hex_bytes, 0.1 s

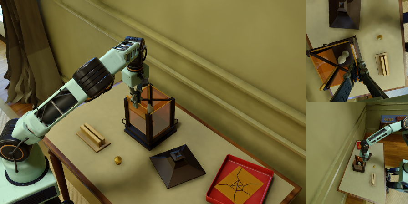R -84 1065 1193, -1 100 1, -72 0 -69, 3. Base. Camera 1285, -1 66 75, 100 2 0

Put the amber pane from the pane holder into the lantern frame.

7F980084A800800800FFE800800800
